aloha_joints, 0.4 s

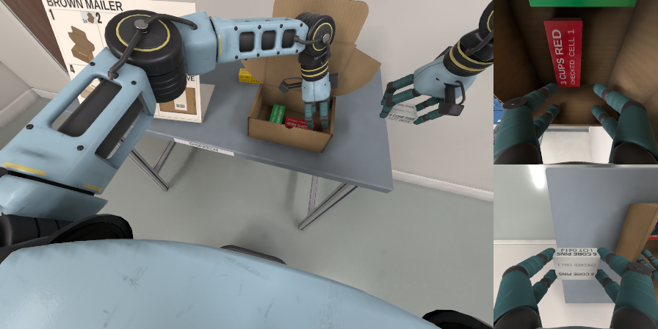R joints 130 50 -125 98 -74 75 132, 532 -259 965, 21 0 -98, 2 100 0, 57, tips 19 -35 131, 19 38 131, -19 37 131, -19 -36 131. L joints 99 2 -105 57 -60 66 47, 548 -89 886, -1 -37 -93, 100 -3 0, 49, tips 19 33 131, 19 -33 131, -19 -33 131, -19 33 131. Torso joints 601. Base. Head 14 60. Camera 119 15 1284, 48 13 -87, 25 -97 0
[1.719, 0.036, -1.828, 0.995, -1.051, 1.149, 0.824, 0.44, 0.019, 0.033, 0.131, 0.019, -0.033, 0.131, -0.019, -0.033, 0.131, -0.019, 0.033, 0.131, 2.266, 0.866, -2.187, 1.708, -1.293, 1.305, 2.302, 0.51, 0.019, -0.035, 0.131, 0.019, 0.038, 0.131, -0.019, 0.037, 0.131, -0.019, -0.036, 0.131, 0.601, 0.000, 0.000, 0.000, 0.251, 1.045]

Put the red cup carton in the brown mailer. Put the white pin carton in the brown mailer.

[1.771, 0.087, -1.806, 1.039, -1.035, 1.192, 0.830, 0.44, 0.019, 0.032, 0.131, 0.019, -0.033, 0.132, -0.019, -0.034, 0.130, -0.019, 0.033, 0.131, 2.267, 0.866, -2.187, 1.709, -1.293, 1.305, 2.303, 0.38, 0.019, -0.026, 0.130, 0.019, 0.022, 0.129, -0.019, 0.021, 0.129, -0.019, -0.020, 0.129, 0.601, 0.000, 0.000, 0.000, 0.250, 1.045]
